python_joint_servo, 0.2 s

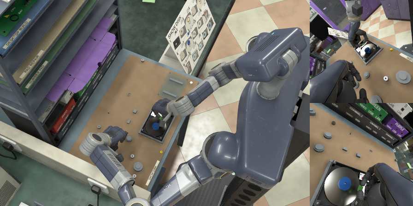R joints 22 27 -87 106 -5 -103 82, 371 -18 924, -8 3 -100, 95 -30 -9, 4, tips 18 33 107, 18 58 108, 6 44 65, -10 41 58, -22 41 52. L joints 53 72 -92 76 109 -77 -82, 468 200 984, 0 0 -100, 17 98 0, 10, tips 17 -29 106, 18 -65 107, 6 -43 74, -10 -40 66, -21 -39 60. Torso joints 692. Base. Camera 129 654 2359, 18 -45 -88, -91 -42 3
right.servo_j([0.386, 0.469, -1.519, 1.845, -0.088, -1.799, 1.432])
right.gripper.move(0.004)
right.move_thumb(0.018, 0.033, 0.107)
right.move_index(0.018, 0.058, 0.108)
right.move_middle(0.006, 0.044, 0.065)
right.move_ring(-0.010, 0.041, 0.058)
right.move_little(-0.022, 0.041, 0.052)
left.servo_j([0.920, 1.250, -1.605, 1.326, 1.908, -1.336, -1.430])
left.gripper.move(0.010)
left.move_thumb(0.017, -0.029, 0.106)
left.move_index(0.018, -0.065, 0.107)
left.move_middle(0.006, -0.043, 0.074)
left.move_ring(-0.010, -0.040, 0.066)
left.move_little(-0.021, -0.039, 0.060)
torso.move(0.692)
base.move(0.000, 0.000, 0.000)

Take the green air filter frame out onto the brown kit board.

right.servo_j([0.521, 0.550, -1.530, 1.832, 0.022, -1.663, 1.257])
right.gripper.move(0.000)
right.move_thumb(0.018, 0.037, 0.105)
right.move_index(0.019, 0.054, 0.106)
right.move_ring(-0.010, 0.042, 0.057)
right.move_little(-0.021, 0.040, 0.053)
left.servo_j([0.919, 1.249, -1.605, 1.324, 1.908, -1.335, -1.431])
left.move_index(0.017, -0.064, 0.107)
left.move_little(-0.021, -0.039, 0.059)
